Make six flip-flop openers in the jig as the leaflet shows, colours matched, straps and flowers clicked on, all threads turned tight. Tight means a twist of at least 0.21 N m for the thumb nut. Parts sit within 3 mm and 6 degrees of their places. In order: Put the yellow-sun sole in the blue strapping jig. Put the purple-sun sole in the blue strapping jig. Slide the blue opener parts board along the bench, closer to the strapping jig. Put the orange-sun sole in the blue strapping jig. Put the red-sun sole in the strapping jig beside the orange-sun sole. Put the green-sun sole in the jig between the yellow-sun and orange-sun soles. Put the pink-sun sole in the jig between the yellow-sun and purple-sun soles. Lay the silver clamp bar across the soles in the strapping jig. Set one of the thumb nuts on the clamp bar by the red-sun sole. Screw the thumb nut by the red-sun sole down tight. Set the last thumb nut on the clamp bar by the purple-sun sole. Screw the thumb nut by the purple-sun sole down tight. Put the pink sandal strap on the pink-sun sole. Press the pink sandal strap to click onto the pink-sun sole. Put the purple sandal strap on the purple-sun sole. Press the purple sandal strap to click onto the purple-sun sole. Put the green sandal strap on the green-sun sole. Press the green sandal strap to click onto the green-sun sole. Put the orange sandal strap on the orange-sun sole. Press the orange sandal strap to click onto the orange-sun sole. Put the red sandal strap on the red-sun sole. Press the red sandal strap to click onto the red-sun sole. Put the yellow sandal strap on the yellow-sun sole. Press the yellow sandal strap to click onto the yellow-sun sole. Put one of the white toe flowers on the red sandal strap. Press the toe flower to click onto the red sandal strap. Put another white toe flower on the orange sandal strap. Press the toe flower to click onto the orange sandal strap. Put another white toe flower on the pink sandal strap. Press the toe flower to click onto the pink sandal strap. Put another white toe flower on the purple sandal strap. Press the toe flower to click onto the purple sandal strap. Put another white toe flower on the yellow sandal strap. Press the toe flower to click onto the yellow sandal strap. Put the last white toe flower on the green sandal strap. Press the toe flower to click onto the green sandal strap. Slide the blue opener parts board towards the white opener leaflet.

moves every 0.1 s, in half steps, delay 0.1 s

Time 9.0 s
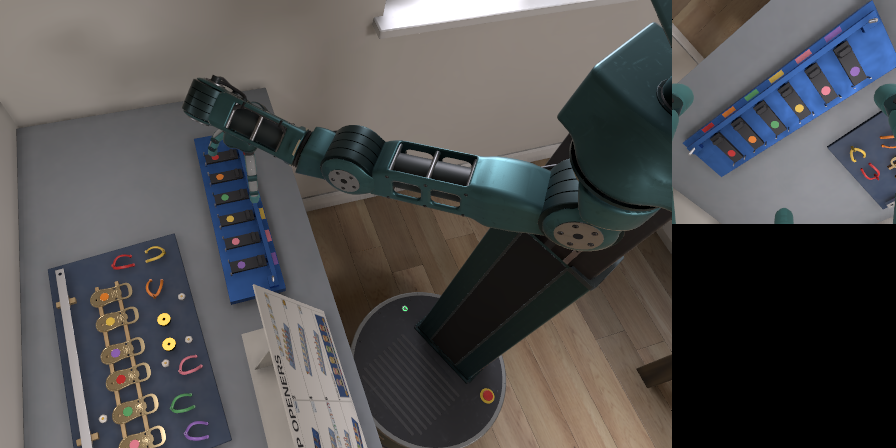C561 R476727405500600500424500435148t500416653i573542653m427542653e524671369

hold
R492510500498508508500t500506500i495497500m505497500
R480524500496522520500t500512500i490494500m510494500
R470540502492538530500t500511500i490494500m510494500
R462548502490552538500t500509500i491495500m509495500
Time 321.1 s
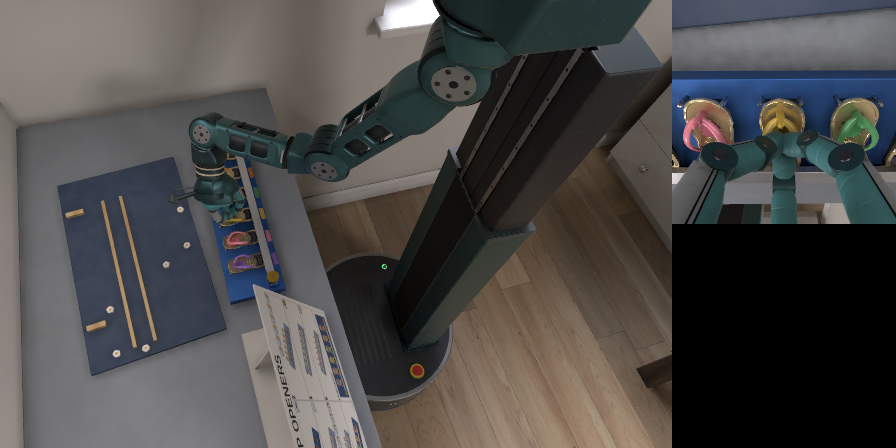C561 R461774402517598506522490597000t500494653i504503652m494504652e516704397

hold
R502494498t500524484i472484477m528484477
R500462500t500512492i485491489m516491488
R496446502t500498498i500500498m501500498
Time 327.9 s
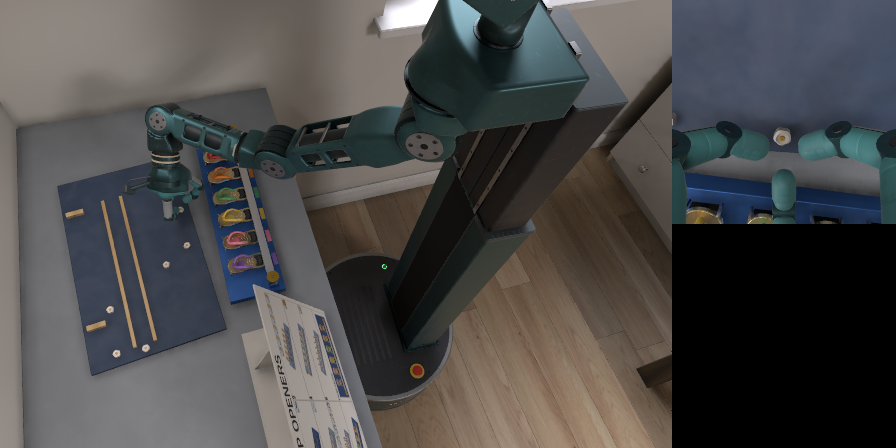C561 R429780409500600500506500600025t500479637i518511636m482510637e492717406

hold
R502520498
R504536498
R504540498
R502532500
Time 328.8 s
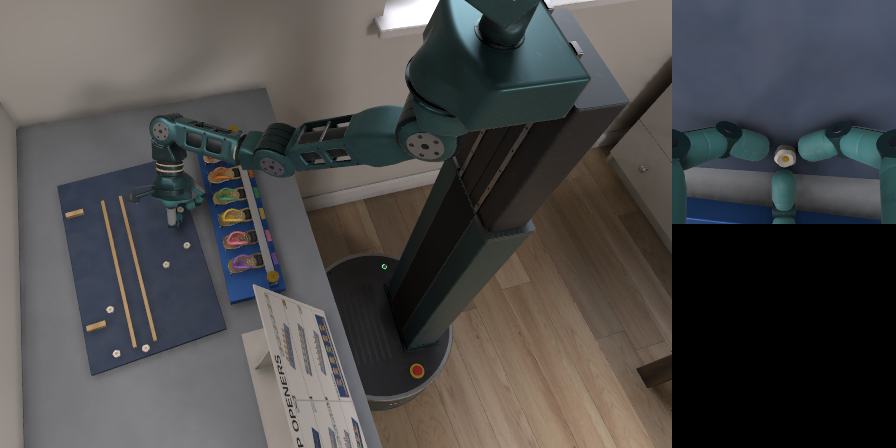C561 R430787409500600500506500600025t500479636i518510636m482510636e491716406

Rt500505500i496498500m504498500
hold
Rt500504500i496498500m504498500
Rt500504500i496498500m504498500
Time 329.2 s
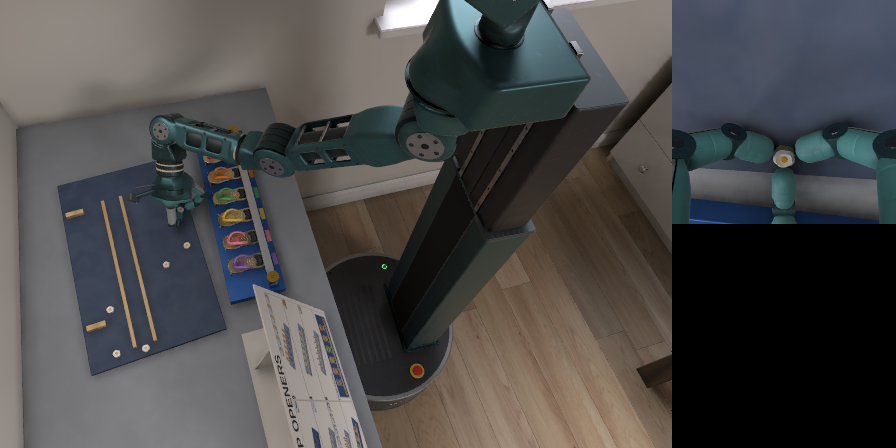C561 R429787409500600500506500600019t500483636i516509636m484509636e491716406

Ri496498500m504498500
Rt500504500i496498500m504498500
Rt500499500i499500500m501500500
Rt500501499i497499498m502499498
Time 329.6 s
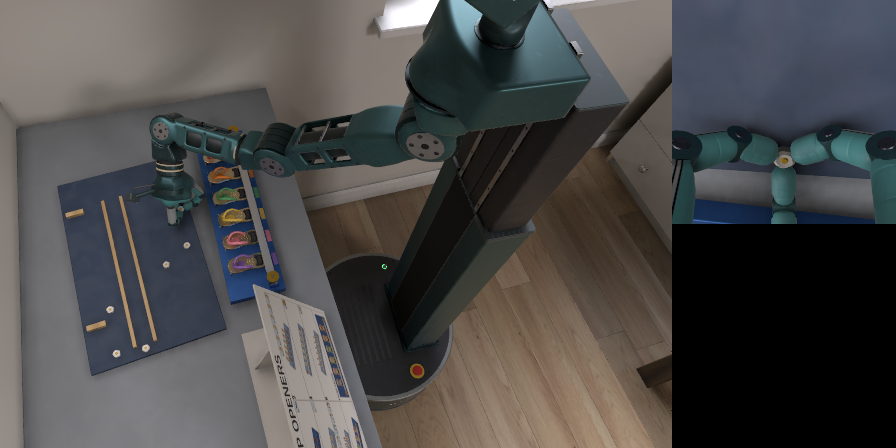C561 R429787409500600500506500600012t500486636i513507636m487507636e491716406

Rt500502498i496498497m504498497
R502504498500498500500
hold
hold
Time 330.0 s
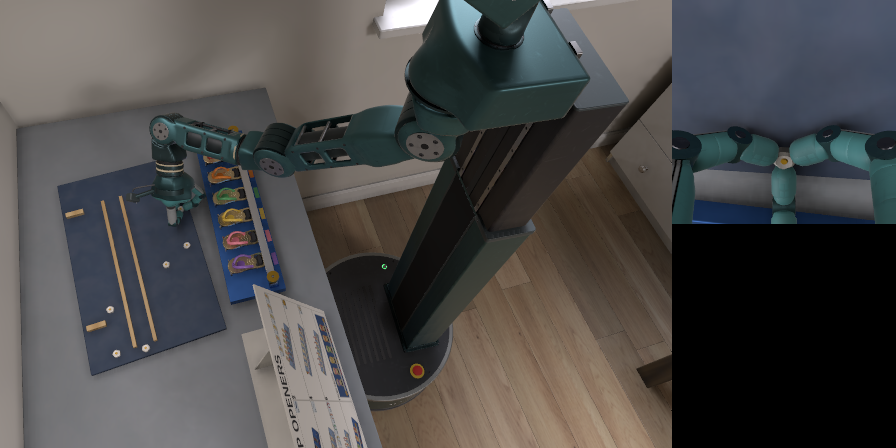C561 R429788409500600500505500600011t500486635i512507635m488507635e492716406

R502502500
R502492500e502492500
R500474500e502474500
R500458500e502464498
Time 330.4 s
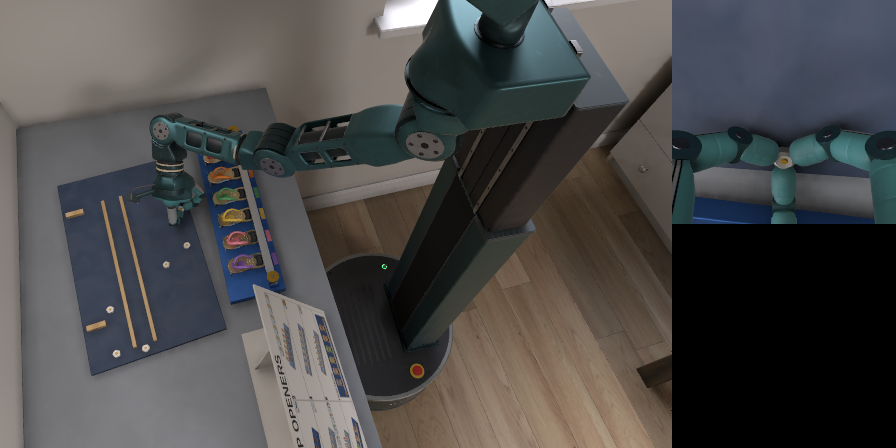C561 R430786409500600500505500600011t500486635i512507635m488507635e492716406

R500452500e502460498
R502458500e502462498
R500472500e498462500
Re498476500
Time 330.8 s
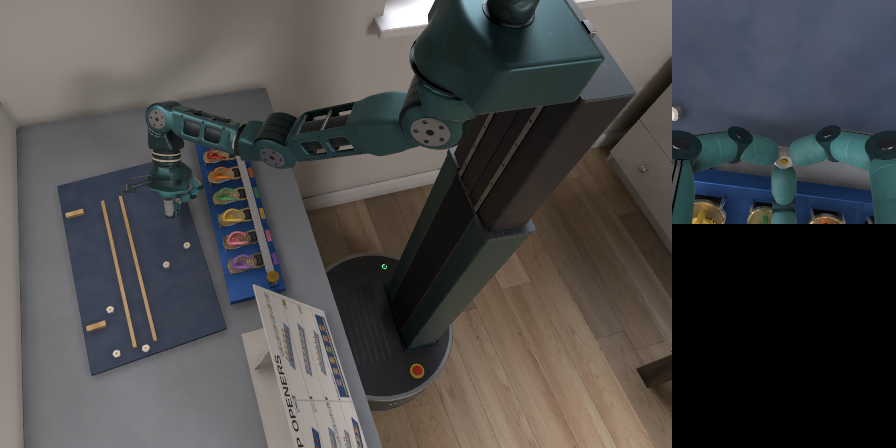C561 R430777409500600500505500600011t500486635i512507635m488507635e492708406

hold
hold
hold
hold
R506482514500502500500
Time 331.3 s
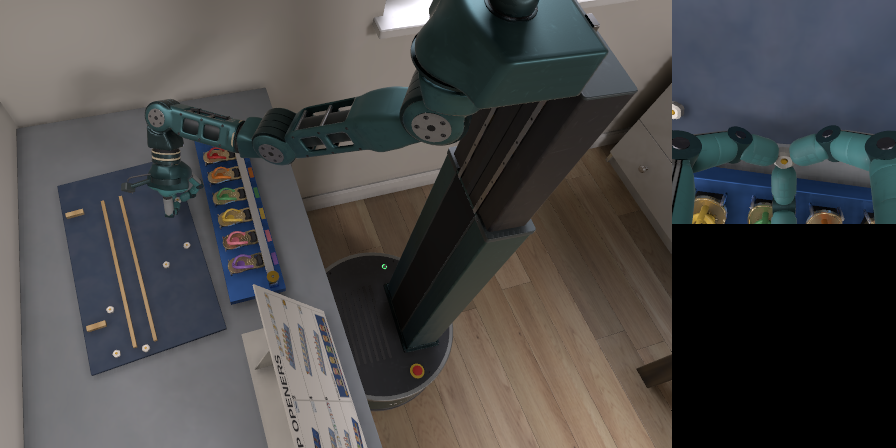C561 R430777409500600500505500600011t500486635i512507635m488507635e492705406

R512466532500504500500
R521466558500508500500
R529476578500510500500
R533484590500512500500
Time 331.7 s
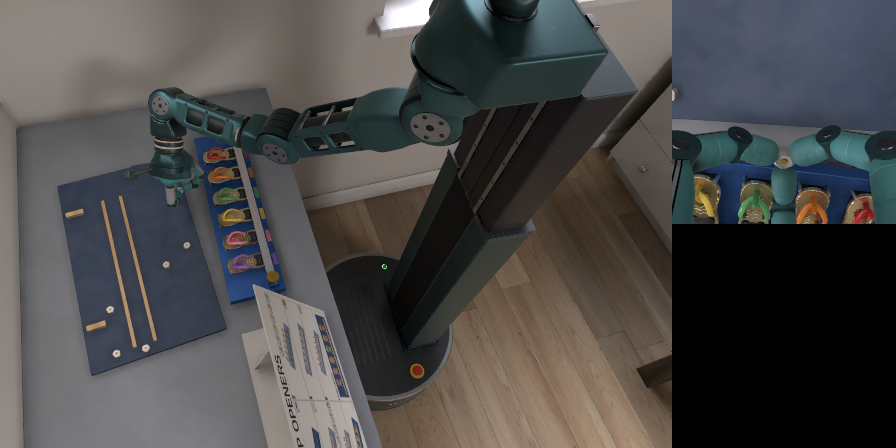C561 R432772416500600500508500600011t500486636i512507635m488507635e494707409

R533492592500514500500
R533502590500514500500
R531510584500512500500
R525516568502510500500
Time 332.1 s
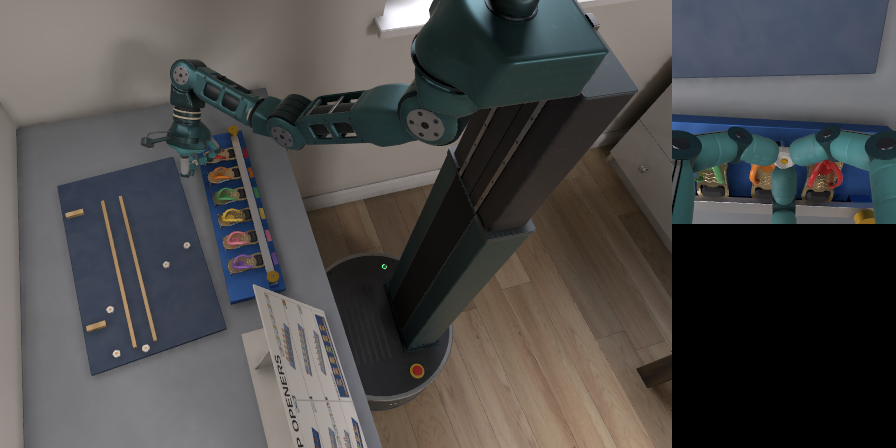C561 R439770435499600499517501598011t500486636i512507635m488507635e499707418

R517520548502508500500
R510516524
hold
R500500500
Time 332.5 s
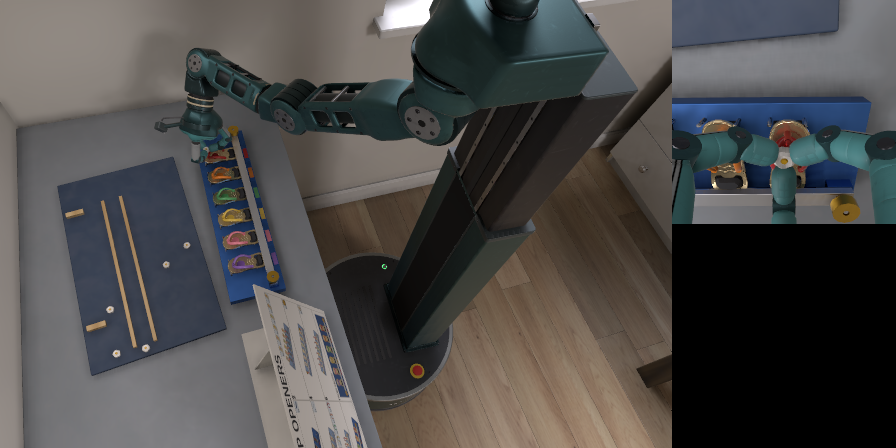C561 R443774446499600500523500597011t500486636i512507635m488507635e500704425

hold
hold
hold
R500510502500502500500
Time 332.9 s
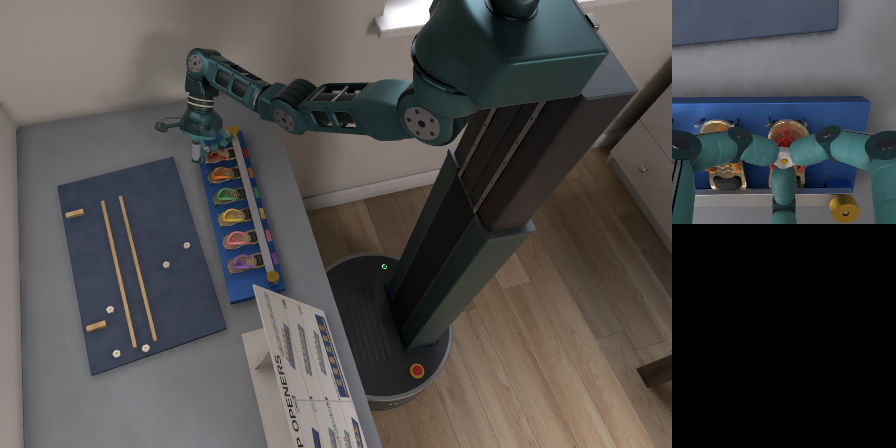C561 R443774446499600500523500597011t500486636i512507635m488507635e500704425

R500518504498504498500
R500520504
R498518504i498498499m502498499
R500512502t500501500i499499500m501499500
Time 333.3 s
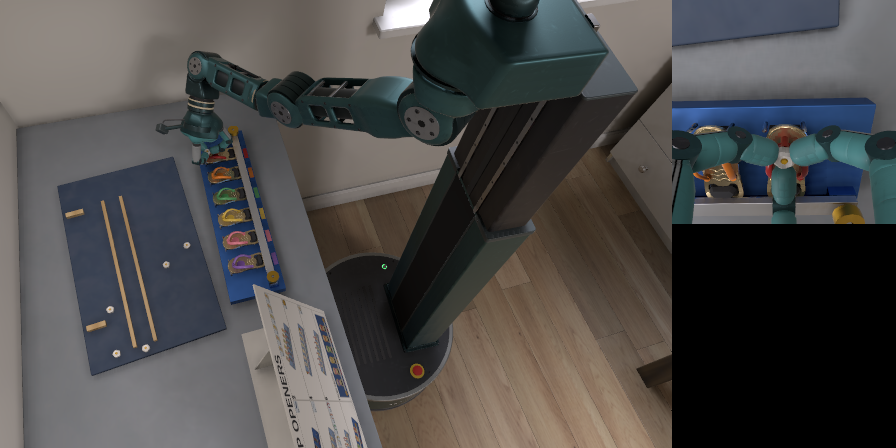C561 R443777446500600499525501597011t500486636i512507635m488507635e498701426

Rt500499500i501500500m499500500
Rt500498500i501501500m499501500
Rt500498500i502501500m498501500
Rt500497500i502501500m498501500
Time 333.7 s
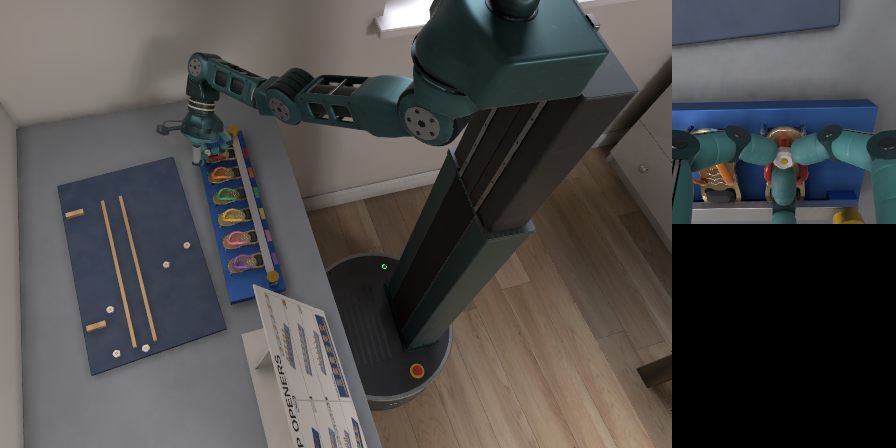C561 R443778447500600499524501597014t500485636i513508636m487508636e497699427

Ri502501500m498501500
Rt500498500i502501500m498501500
R500500498t500498500
hold
Rm499501501
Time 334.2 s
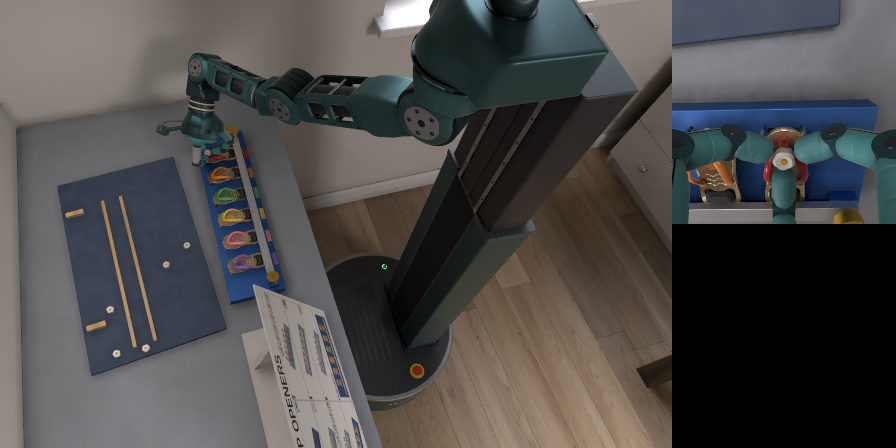C561 R443778446500600499524501597019t500482636i516509636m484509636e497699427

Rt500500501i501501501
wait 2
R500486502
R502474502t500503500i497498500m502499500
R502478502t500505500i495497500m504497500
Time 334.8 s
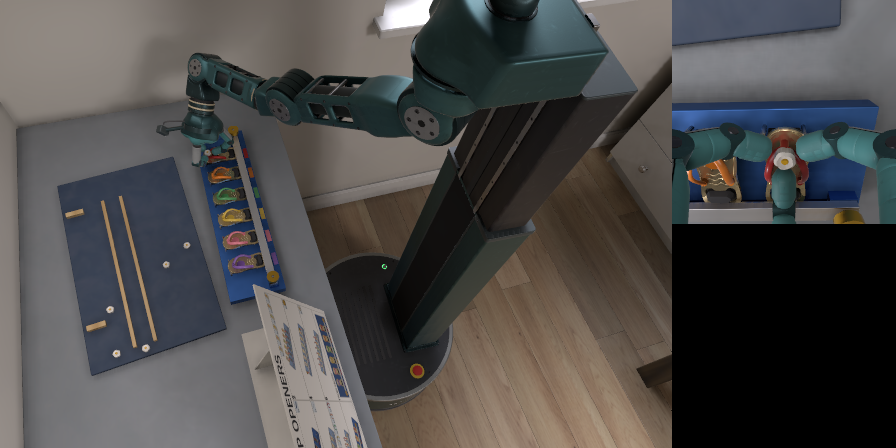C561 R443777447500600499524501597021t500481637i517510637m484509637e498700427

Rt500505500
Rt500505500i495497500m505497500
Rt500504500i495497500m505497500
Rt500505500i495497500
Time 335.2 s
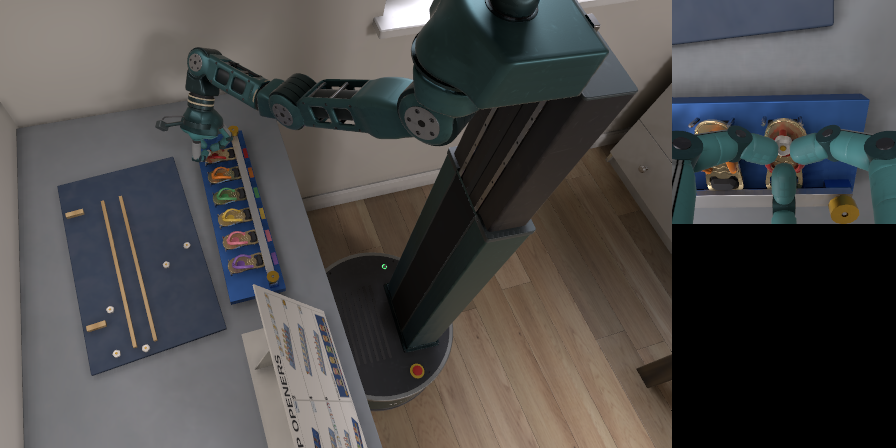C561 R443774447500600499524501597011t500487637i512507637m488507637e499702426

Rt500505500i495497500m505497500
Rt500505500i495497500m505497500
Rt500505500m505497500
R500504500t500503498i495497497m504498497
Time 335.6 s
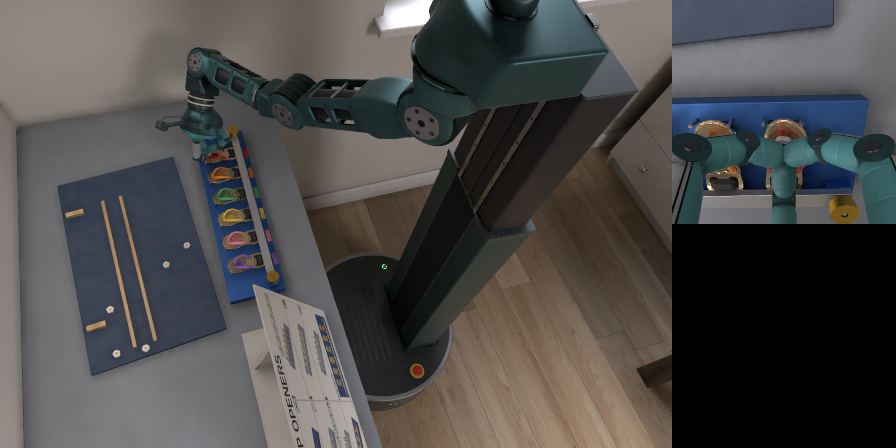C561 R443774447500600499524501597000t500492637i507504638m492504638e499701426

R500508500t500504497i494497496m505497496
R500512500t500505497
R500518498t500510493i487493490m511493491
R500526498t500515488i481489482m518490483
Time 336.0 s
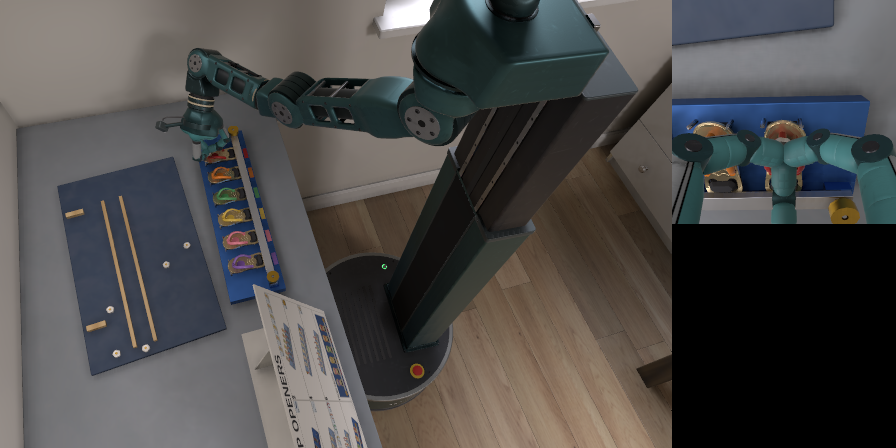C561 R443775447500600499524501597000t500492638i507504638m493504638e498700426

R502530498t500517487i478488479m521488480
Rt500516488m520488481
R504526498i479488481
R502526498500500498500
